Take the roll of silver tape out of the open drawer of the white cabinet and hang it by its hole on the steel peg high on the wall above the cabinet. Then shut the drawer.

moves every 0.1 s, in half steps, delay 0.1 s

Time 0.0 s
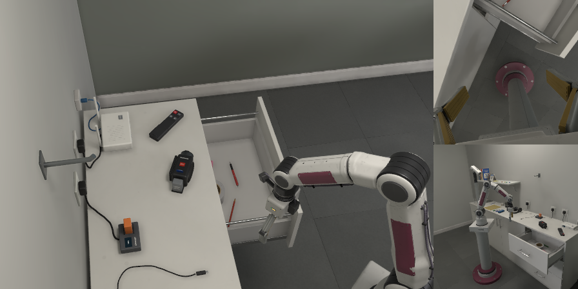C551 R561857456500600500564500577144

hold
R493508521499498502500
R481522551497496505500
R468538586494494508500
R459550607495492512500
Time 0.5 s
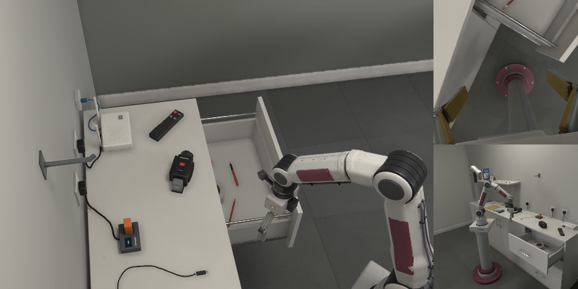C551 R560858460499600499563502578144

R456554620495490514500
R456556624498488517500
R454556627501484518500
R452556627503484520500
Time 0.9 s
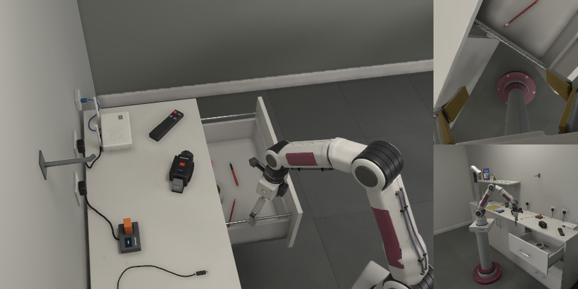C551 R552868481490599495557509582144

R452556627507482519500
R452556627510482520500
R452556625512480520500
R452558625514480521500
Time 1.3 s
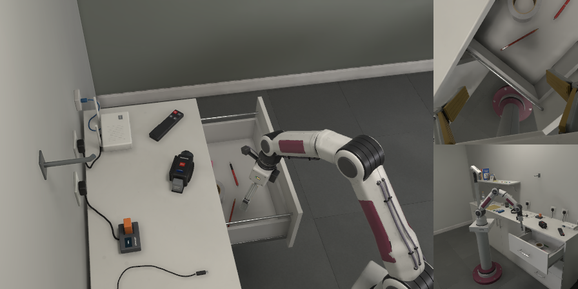C551 R545876499482598497549512587144

R449562622516480520500
R445568617516478520500
R443578609516478520500
R438586600516478520500
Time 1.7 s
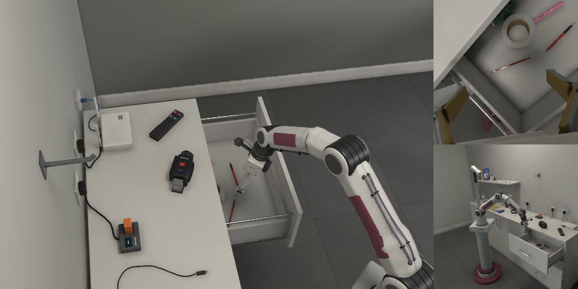C551 R537886519472596501537510592144

R435596588518480520500
R432604575518480520500
R433608558517482518500
R437606542515484517500
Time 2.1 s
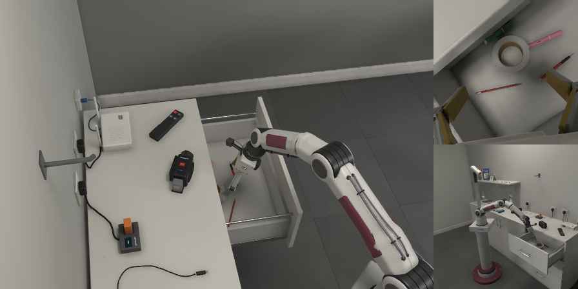C551 R527901533462592505525505597144

R446592529513488515500
R455574517510492512500
R469548509507494509500
hold
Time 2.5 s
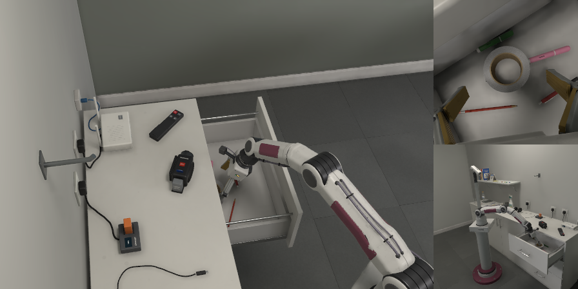C551 R519916538455589507518501598144

hold
hold
hold
R498504501
R487526504
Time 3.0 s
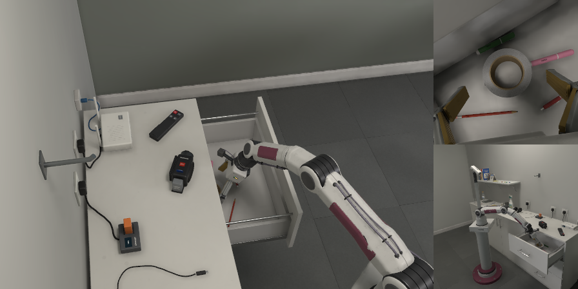C551 R518918538454588508516500599144

R474550505
R464570506
R461574509
R467566507
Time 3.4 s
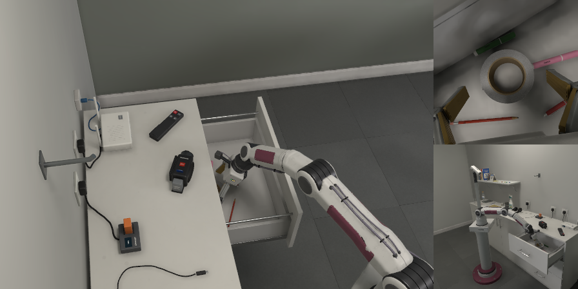C551 R515924538454588507516500599144

R472552506
R484532502
hold
hold
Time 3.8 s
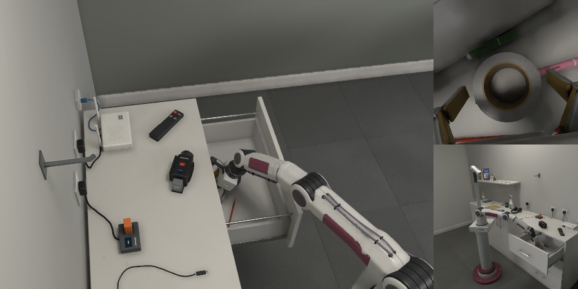C551 R510933539454589507516500599144

R499500502500500500460
R500500500500500500460
R500500500500500500460
hold
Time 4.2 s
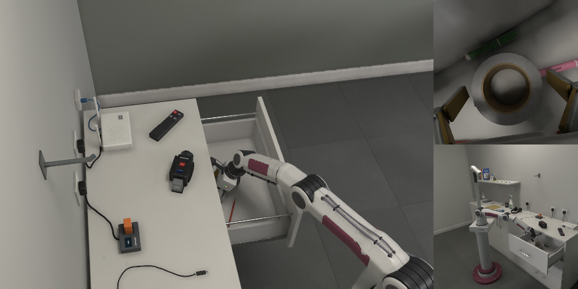C551 R510934540454588508516500599144

R500498500500500500460
R500500500500500500460
R500500500500500500490
R500500500500500500490
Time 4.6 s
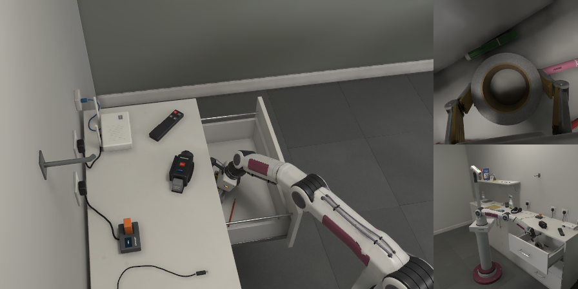C551 R510934540454588508516500599112

R500500500500500500490
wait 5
R529474507
R557446511498500501500
R586412518498502501500
R594392516497504503500
